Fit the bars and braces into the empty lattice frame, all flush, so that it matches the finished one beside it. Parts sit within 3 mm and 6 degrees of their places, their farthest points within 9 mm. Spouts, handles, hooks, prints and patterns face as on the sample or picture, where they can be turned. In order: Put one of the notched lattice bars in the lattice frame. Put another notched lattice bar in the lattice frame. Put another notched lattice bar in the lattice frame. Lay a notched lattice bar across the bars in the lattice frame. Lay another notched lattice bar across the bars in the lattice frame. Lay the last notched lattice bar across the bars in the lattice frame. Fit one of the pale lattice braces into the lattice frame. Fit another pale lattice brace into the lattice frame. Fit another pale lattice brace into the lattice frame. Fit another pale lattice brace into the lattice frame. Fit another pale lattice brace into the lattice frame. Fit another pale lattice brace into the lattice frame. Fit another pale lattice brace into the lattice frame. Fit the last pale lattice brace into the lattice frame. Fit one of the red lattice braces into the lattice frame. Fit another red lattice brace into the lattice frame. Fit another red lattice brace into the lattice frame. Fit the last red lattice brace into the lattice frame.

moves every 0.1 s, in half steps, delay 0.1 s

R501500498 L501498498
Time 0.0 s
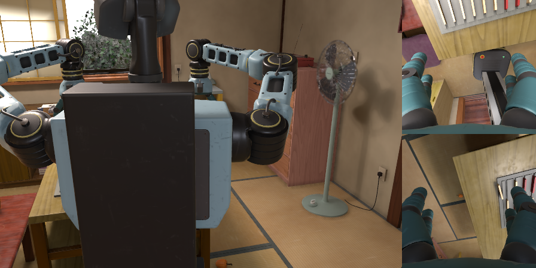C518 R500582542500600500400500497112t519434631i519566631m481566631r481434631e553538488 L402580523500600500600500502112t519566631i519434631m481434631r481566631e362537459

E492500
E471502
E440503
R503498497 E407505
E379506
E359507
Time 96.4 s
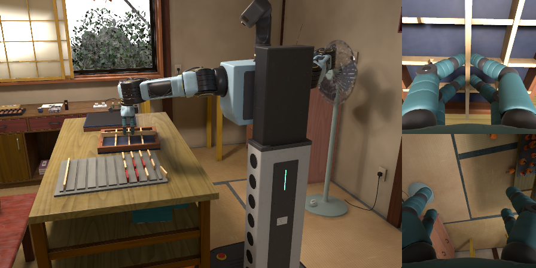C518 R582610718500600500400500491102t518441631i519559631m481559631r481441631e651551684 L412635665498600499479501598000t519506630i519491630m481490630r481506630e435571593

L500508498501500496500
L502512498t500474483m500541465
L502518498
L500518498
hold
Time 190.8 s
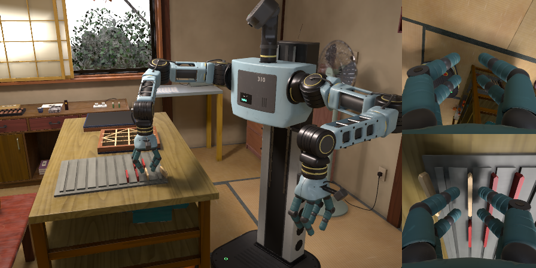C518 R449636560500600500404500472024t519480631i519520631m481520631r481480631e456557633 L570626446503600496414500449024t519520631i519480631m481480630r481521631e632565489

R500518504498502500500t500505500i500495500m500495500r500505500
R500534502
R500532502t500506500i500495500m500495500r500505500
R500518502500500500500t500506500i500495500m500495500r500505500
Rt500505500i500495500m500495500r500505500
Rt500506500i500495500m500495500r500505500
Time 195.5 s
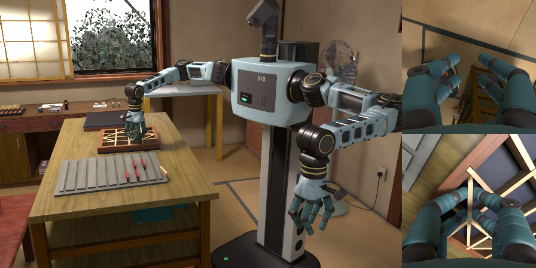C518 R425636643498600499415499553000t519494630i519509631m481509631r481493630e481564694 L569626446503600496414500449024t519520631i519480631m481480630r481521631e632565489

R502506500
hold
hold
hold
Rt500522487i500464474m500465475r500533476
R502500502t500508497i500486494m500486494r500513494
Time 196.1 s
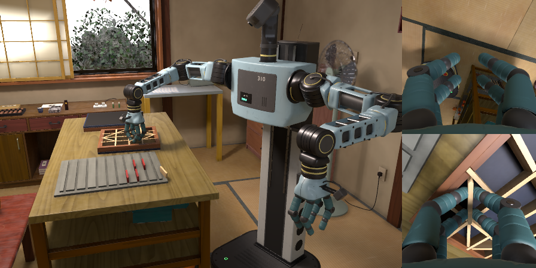C518 R425637643499600500415499553000t519494630i519510631m481509631r481493630e480564693 L570626446503600496414500449024t519520631i519480631m481480630r481521631e632565489

R502496502t500499500i500501500m500501500r500499500
R502490500t500497500i500503500m500503500r500497500
R506480498t500495499i500504499m500504499r500495499
R510470496500502498500t500487500i500510499m500511499r500488500
R518470491498502494500
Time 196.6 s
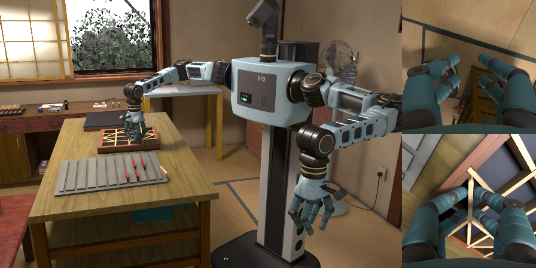C518 R425634642500600500415500553012t519487630i519516631m481515631r481487630e481564694 L569626446503600496414500449024t519520631i519480631m481480630r481521631e632565489

R521478489496504492500t500493501i500505500m500506500r500493501
R519490489496504492500m500501500
R516500491
R510514496498502496500
R506526498
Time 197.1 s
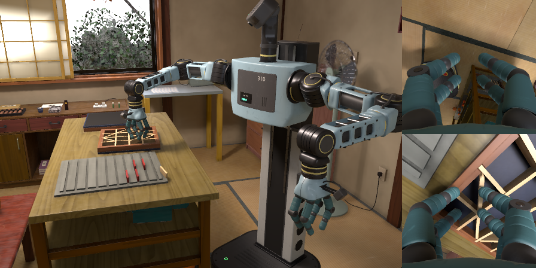C518 R429632640504600498417504555025t519480631i519521631m481520631r481480631e481564694 L570626446503600496414500449024t519520631i519480631m481480630r481521631e632565489

R504534500
R502538502i500499500
R502530502
hold
hold
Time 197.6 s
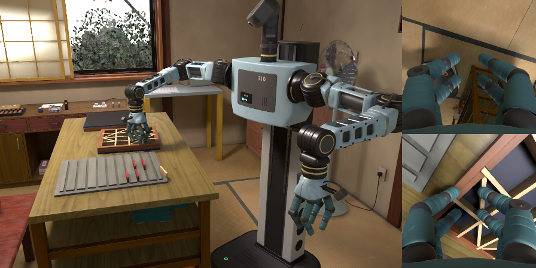C518 R429637640503600498417504555023t519480631i519520631m481519630r481480631e480564693 L570626446503600496414500449024t519520631i519480631m481480630r481521631e632565489

Rm500501501
hold
hold
R502504502i500501501
R502498502m500502502
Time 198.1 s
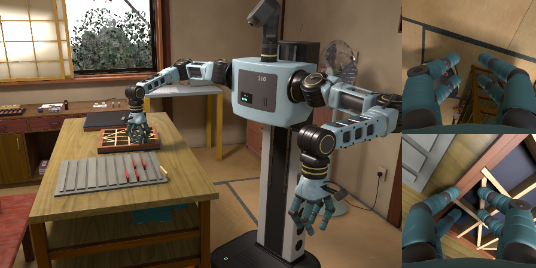C518 R429637640503600498417504556023t519480631i519520630m481519630r481480631e480564693 L570626446503600496414500449024t519520631i519480631m481480630r481521631e632565489

R502494502
R502490500
R506484492500498500500m500502501
R513482479500494500500
R524482453500484500500m500499499
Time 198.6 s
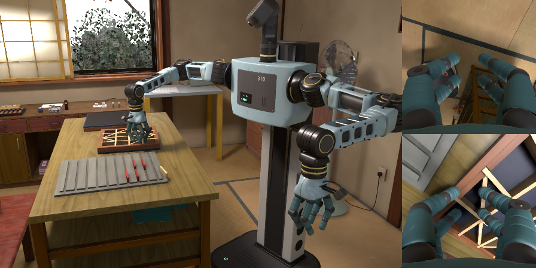C518 R430634639504600498416505554024t519480631i519521631m481521632r481480631e480564693 L570626446503600496414500449024t519520631i519480631m481480630r481521631e632565489

R537486428500474500500
R547490404500464502500
R555494391500460502500e454482452
R558496383500458502500e447476441 Le498496498
R558498381498458502500e442472429 Le498496498
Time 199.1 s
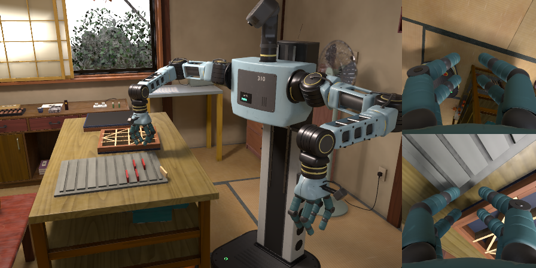C518 R439633620503600499406503533024t519480631i519521631m481520631r481480631e472561686 L570626446503600496414501449024t519520631i519480631m481480630r481521631e632565489

R558500381498458502500e444470419
R558500381498458502500e446474413
R560498381498458502500e449476402
R560498381498458500500
R560500381498458500500
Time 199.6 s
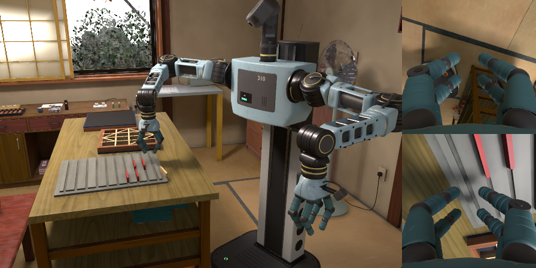C518 R450633595502600500400502503024t519480631i519521631m481520631r481480631e461555667 L570626446503600496414500449024t519520631i519480631m481480630r481521631e632565489

R558502381498458500500
R556504385498458502500
R553506391498458502500e484496389
R546510408496460502500e493498398
R538514426496462500500
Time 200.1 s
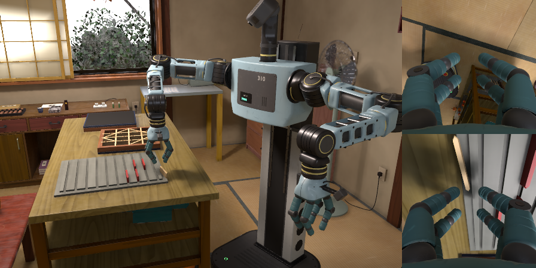C518 R462634571501600501404501474024t519480631i519521631m481520631r481480631e456554643 L570626445503600496414500449024t519520631i519480631m481480630r481521631e632565489

R526516451496470500500
R517514471498478500500
R507510488
R504504496498494500500
hold
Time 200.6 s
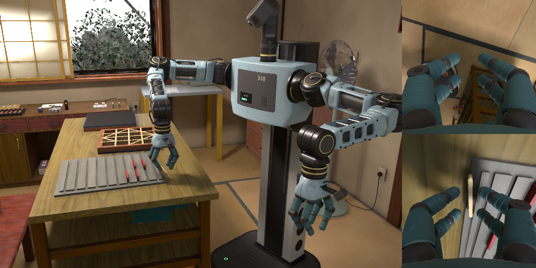C518 R465636564501600500409501459024t519480631i519521631m481520631r481480631e456555636 L570626446503600496414500449024t519520631i519480631m481480630r481521631e632565489

hold
hold
R496518504500500502500t500506500i500494500m500495500r500505500
R496534506
R496532506t500506500i500494500m500495500r500506500
Rt500506500i500494500m500495500r500506500
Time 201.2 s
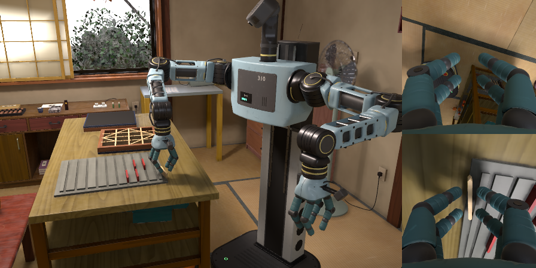C518 R465640564500600500409500459015t519485631i519516631m481516631r481484631e456557635 L570626446503600496414500449024t519520631i519480631m481480630r481521631e632565489

R500506504t500506500i500494500m500495500r500505500
Rt500506500i500494500m500495500r500506500
Rt500506500i500494500m500495500r500506500
Rt500501500i500499500m500495500r500506500
Rt500503498i500496498m500498499r500502499
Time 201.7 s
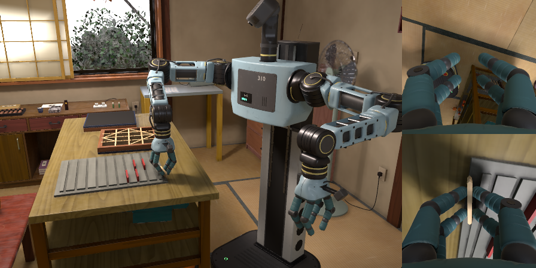C518 R464641564500600500409499459003t519492632i519511632m481511632r481491632e456557635 L570626446503600496414500449024t519520631i519480631m481480630r481521631e632565489

R500500504t500514493i500478489m500480490r500519490
R500490504t500525484i500463474m500465476r500534475
R500474504t500531478i500456462m500457464r500541463
R495452510500498500500m500459465r500541464
R485440523r500540465
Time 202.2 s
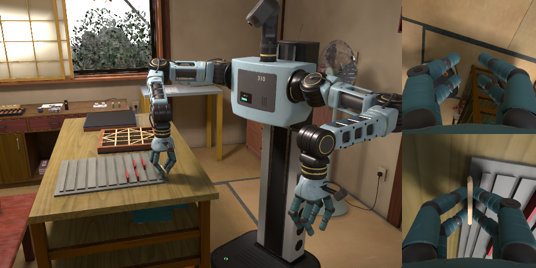C518 R464639565500600500409500459000t519494630i519509631m481509631r481494630e456556637 L570626445503600496414500449024t519520631i519480631m481480630r481521631e632565489

R470442544500492500500e502472550
R453452566500486500500
R440466587498482498500
R429478600498480498500
R425488606498480498500
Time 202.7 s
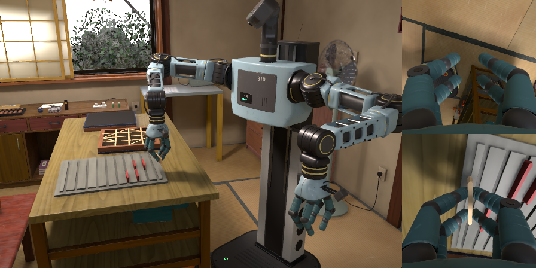C518 R456628576500600499413499452000t519494630i519509631m481509630r481494630e457553653 L570626445503600496414500449024t519520631i519480631m481480630r481521631e632565489

R423496608500480500500
R423500608500478500500e528512589
R423500608500478500500e532510583
R423500610500478500500
R423500610500480500500
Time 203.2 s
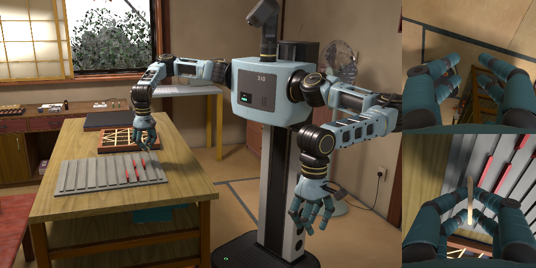C518 R440627598501600497421499439000t519494630i519509631m481509630r481494630e463556672 L570626446503600496414500449024t519520631i519480631m481480630r481521631e632565489

R423500610500480500500
R423500608498480498500
R425502608500478498500
R425504608500478500500
R427506604500478500500
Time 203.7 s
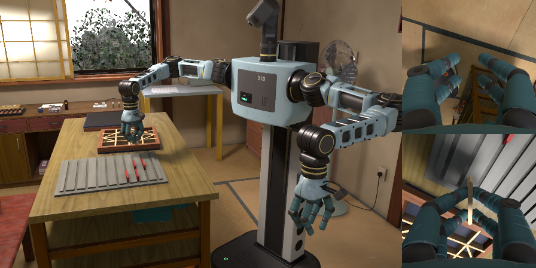C518 R424628620504600496431499427000t519494630i519509631m481509630r481494630e469559682 L570626446503600496414500449024t519520631i519480631m481480630r481521631e632565489

R431510598500480500500
R440516583500480500500t500529480m500459465
R453520566500482500500
R468520546500484500500
R481518529500488500500
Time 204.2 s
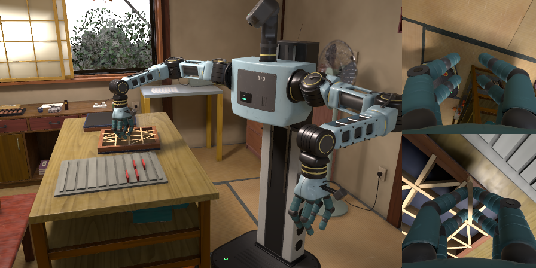C518 R411631638505600495442499418000t519494630i519509631m481509630r481494630e470560683 L569626446503600496414500449024t519520631i519480631m481480630r481521631e632565489

R491512514
hold
hold
hold
hold
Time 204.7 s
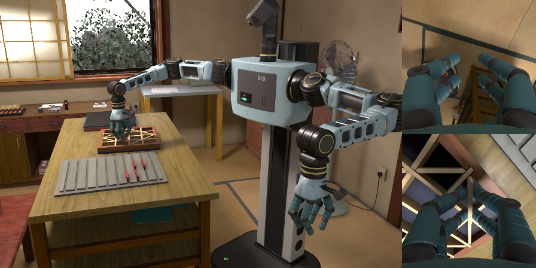C518 R410633640505600495446499416000t519494630i519509631m481509630r481494630e470560683 L570626446503600496414500449024t519520631i519480631m481480630r481521631e632565489

hold
hold
R502498500
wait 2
R502508500
R502516500498502498500
R500516502
R498510504500500500500
R500508502504500506500
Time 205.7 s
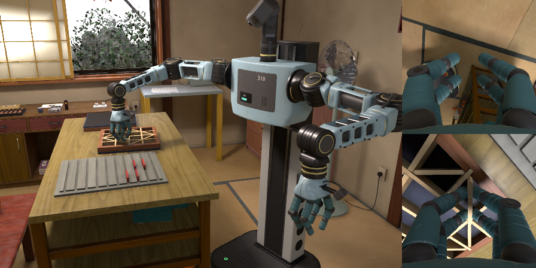C518 R409635640506600495445499416000t519494630i519509631m481509630r481494630e469561682 L569626446503600496414500449024t519520631i519480631m481480630r481521631e632565489

R502508500507500512500
R504510500507500512500
R504510500504500510500
R504510500
hold
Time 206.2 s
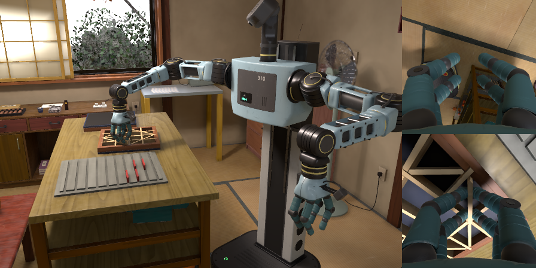C518 R409637640500600498445498416000t519494630i519509631m481509630r481494630e470561683 L570626446503600496414500449024t519520631i519480631m481480630r481521631e632565489

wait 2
R502502500t500522487i500464474m500466476r500533476
R502500500t500508497i500486494m500487494r500513494
R502496500t500499500i500501500m500501500r500499500
R502492502t500497500i500503500m500503500r500497500
R504480504502500498500t500496500i500505500m500505500r500496500
R508470508504500498500t500488500i500511499m500512500r500488500
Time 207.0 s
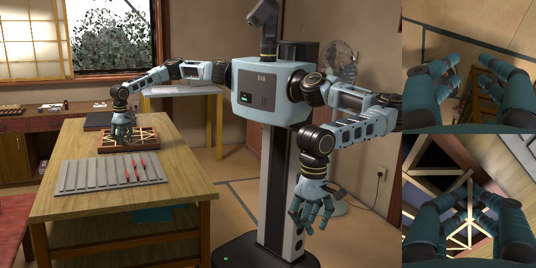C518 R410636640499600499445499416005t519491631i519512632m481512631r481490631e471561684 L569626446503600496414500449024t519520631i519480631m481480630r481521631e632565489

R513470515506500496500i500509499m500510500
R517478521508500496500i500505500m500505500r500492500
R515490519508502496500t500498500i500501500r500497500
R513500513508502496500
R506512508
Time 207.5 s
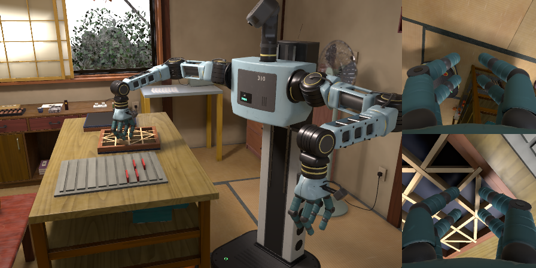C518 R412632643502600503445504417025t519480631i519521631m481521631r481480631e472561685 L570626446503600496414500449024t519520631i519480631m481480630r481521631e632565489

R504524506
R502532504
R502538504
R502530504
R502520502
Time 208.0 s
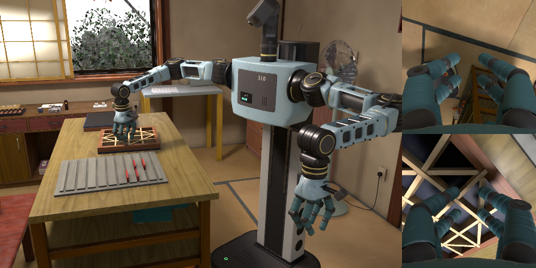C518 R412636644503600504445505417024t519480631i519520631m481520631r481480631e471561684 L570626446503600496414500449024t519520631i519480631m481480630r481521631e632565489

Rm500500501
hold
hold
R504504506
R504498506i500502502m500502502
R502494504i500502502
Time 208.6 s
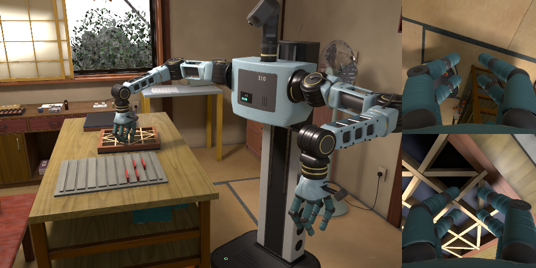C518 R413636644502600504444505417024t519480631i519520631m481520631r481480631e471561685 L570626446503600496414500449024t519520631i519480631m481480630r481521631e632565489

R502490502
R505486490
R511482475500504500500i500500499m500499499
R519482447498514500500i500499499
R528486421498524502500
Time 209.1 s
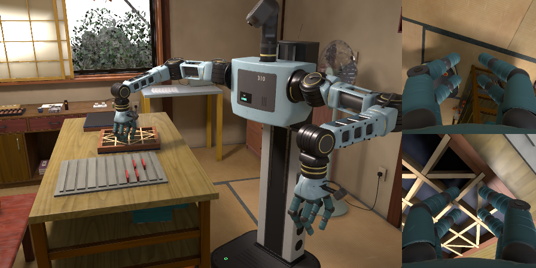C518 R414634640503600504442505418024t519480631i519521631m481520632r481480631e471561684 L570626446503600496414500449024t519520631i519480631m481480630r481521631e632565489

R537490394498532502500
R542494378498536502500
R546496370496538502500
R548498367496540502500e465490436
R550500367496540502500e462488428
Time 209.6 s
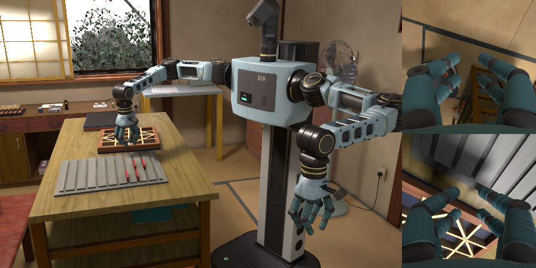C518 R422633615502600503424503435024t519480631i519520631m481520631r481480631e465560675 L569626446503600496414500449024t519520631i519480631m481480630r481521631e632565489

R548500369496540502500e464488422
R546504374496538502500e468492419
R542506382496538502500e472494415
R537510398496536502500
R530514418496536502500
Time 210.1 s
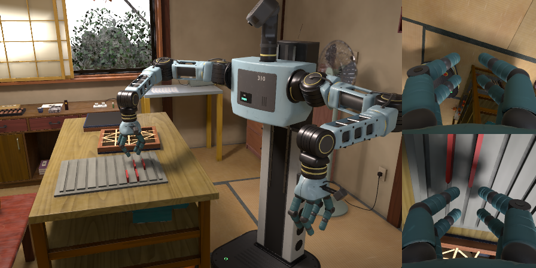C518 R431634589501600501409501459024t519480631i519520631m481520631r481480631e458558658 L570626446503600496414500449024t519520631i519480631m481480630r481521631e632565489

R521516445498528502500
R514514467498522502500
R507510484
hold
hold
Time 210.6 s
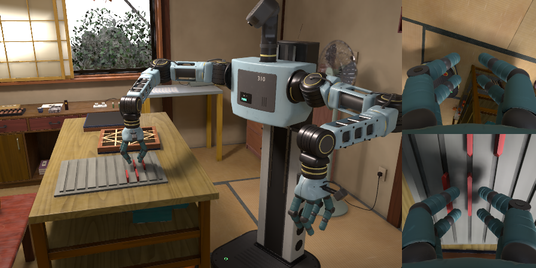C518 R434636582500600500404500473024t519480631i519520631m481520631r481480631e457559651 L570626446503600496414500449024t519520631i519480631m481480630r481521631e632565489

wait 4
R500498504
hold
hold
hold
R500518502t500505500i500495500m500495500r500505500
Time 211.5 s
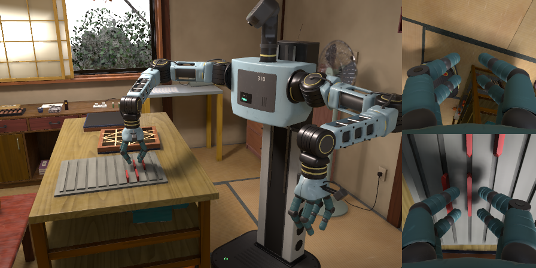C518 R433636582500600500404500473024t519480631i519520631m481520631r481480631e457559652 L570626446503600496414500449024t519520631i519480631m481480630r481521631e632565489

R500534502500500498500
R500532502t500505500i500495500m500495500r500505500
R500518502t500505500i500495500m500495500r500505500
Rt500505500i500495500m500495500r500505500
Rt500505500i500495500m500495500r500505500
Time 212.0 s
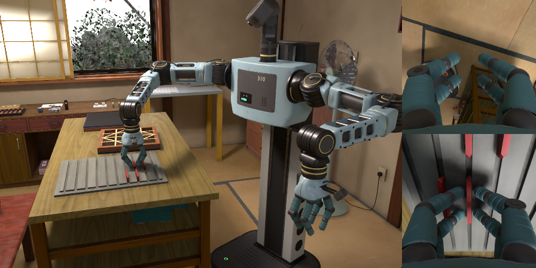C518 R433641582500600500404500473009t519488631i519513631m481513631r481487631e456561650 L570626446503600496414500449024t519520631i519480631m481480630r481521631e632565489

Rt500505500i500495500m500495500r500505500
Rt500505500i500495500m500495500r500505500
Rt500501500i500499500m500499500r500505500
R502500504t500507496i500489495m500489495r500510495
R502490502t500518489i500472483m500472483r500527483
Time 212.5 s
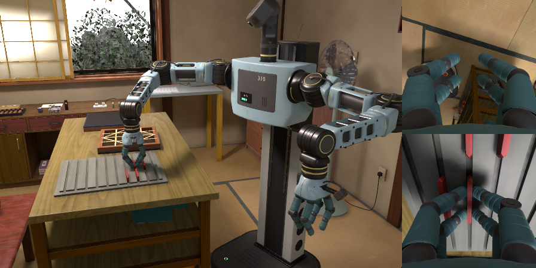C518 R433641582500600500404500473003t519492631i519511632m481510632r481491632e456561651 L570626446503600496414500449024t519520631i519480631m481480630r481521631e632565489

R500474504t500528481i500459468m500459468r500539468
R499452512t500529480i500458464m500458463r500540465
R497440526500504500500t500528481i500458464m500458464
R493442552498512500500
R488452579498520500500
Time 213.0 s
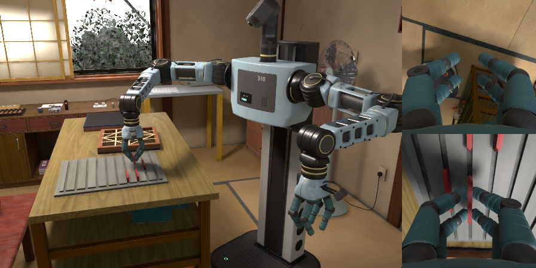C518 R433632585500600500403500475000t519494630i519509631m481509631r481493630e457558656 L570626446503600496414500449024t519520631i519480631m481480630r481521631e632565489

R483466605498526500500
R482478619498530500500e537498594
R480488627498532500500
R480496629498532500500
R480500629498532500500
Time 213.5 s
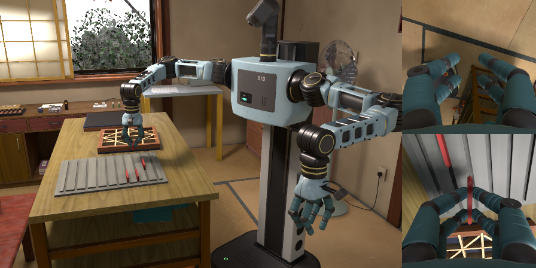C518 R429627609500600497400499495000t519494630i519509631m481508631r481493630e466558676 L570626446503600496414500449024t519520631i519480631m481480630r481521631e632565489

R480500629498532500500
R482500629498530500500
R482500629500530500500
R480500629500532500500
R480500629500532500500
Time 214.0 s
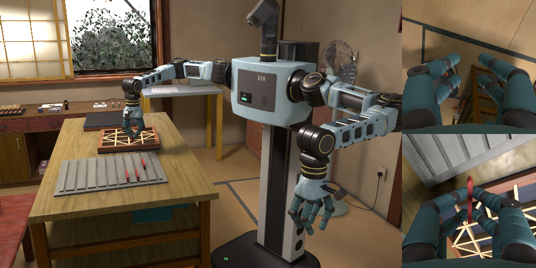C518 R425627635499600496402500518000t519494630i519509631m481508631r481493630e478562692 L570626446503600496414500449024t519520631i519480631m481480630r481521631e632565489

R480502629498532500500
R480502629498532502500e552518535
R482506625498532502500e546518530
R484510617500532502500e541518524
R487516599500530502500
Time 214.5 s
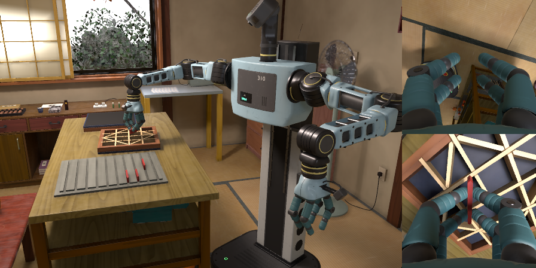C518 R420629662497600494408500540000t519494630i519509631m481508631r481493630e489565700 L570626446503600496414500449024t519520631i519480631m481480630r481521631e632565489

R490518579500528502500
R493520554500522502500
R496518534500516502500t500527482
R499512518500510502500
hold
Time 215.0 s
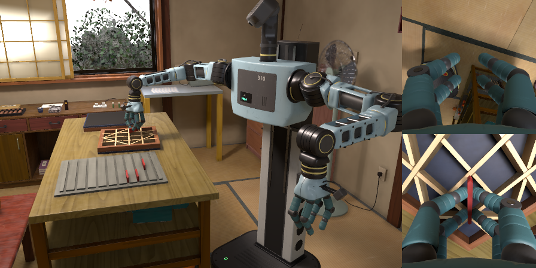C518 R418632673495600494416499554000t519494630i519509631m481508631r481493630e492566701 L569626446503600496414500449024t519520631i519480631m481480630r481521631e632565489

hold
hold
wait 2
R502498498
hold
hold
